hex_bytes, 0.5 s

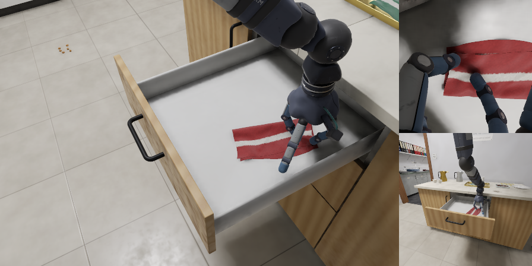R 207 558 447, 5 100 2, -82 3 58, 24, tips 0 -20 147, 115 0 129, 0 20 147, -112 0 132. Base. Camera 1204, -5 77 64, 100 6 0

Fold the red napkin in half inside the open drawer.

7EB88B71F8CF7CC7F9D748008008008008008008007F2807800800800800800800
